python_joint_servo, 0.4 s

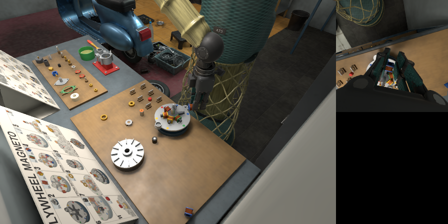R joints 124 15 54 117 -68 -54 -43, 581 66 121, 1 1 -100, 79 61 1, 21. Torso joints 682. Base. Camera 1115 207 655, -60 -30 -74, -48 88 3
arm.servo_j([2.167, 0.259, 0.936, 2.041, -1.183, -0.948, -0.757])
arm.gripper.move(0.021)
torso.move(0.682)
base.move(0.000, 0.000, 0.000)

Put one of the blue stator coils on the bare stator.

arm.servo_j([2.143, 0.267, 0.906, 2.054, -1.221, -0.919, -0.798])
arm.gripper.move(0.000)
base.move(0.000, 0.000, -0.001)
